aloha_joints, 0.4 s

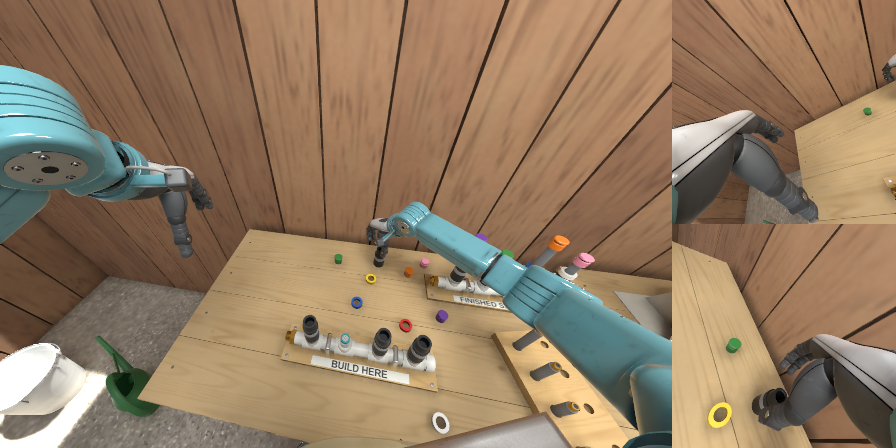R joints 48 33 -51 74 39 -54 23, 593 -236 139, -1 0 -100, 98 18 -1, 65, tips 15 7 124, 21 87 125, 4 86 125. L joints 79 41 -51 127 59 -109 67, 441 172 439, 0 0 -100, -100 0 0, 96, tips 15 12 123, 21 -106 124, 4 -106 125. Torso joints 399. Base. Camera 122 -14 701, 72 -13 -68, -17 -98 0
[1.375, 0.723, -0.898, 2.210, 1.027, -1.911, 1.163, 1.00, 0.015, 0.012, 0.123, 0.021, -0.106, 0.124, 0.004, -0.106, 0.125, 0.833, 0.571, -0.884, 1.298, 0.677, -0.943, 0.396, 0.67, 0.015, 0.007, 0.124, 0.021, 0.087, 0.125, 0.004, 0.086, 0.125, 0.399, 0.000, 0.000, 0.000]

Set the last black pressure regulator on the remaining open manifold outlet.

[1.375, 0.723, -0.898, 2.210, 1.028, -1.911, 1.164, 1.00, 0.015, 0.012, 0.123, 0.021, -0.106, 0.124, 0.004, -0.106, 0.125, 0.875, 0.519, -0.880, 1.058, 0.763, -0.819, 0.230, 0.68, 0.015, 0.007, 0.124, 0.021, 0.087, 0.125, 0.004, 0.087, 0.125, 0.399, 0.000, 0.000, 0.000]
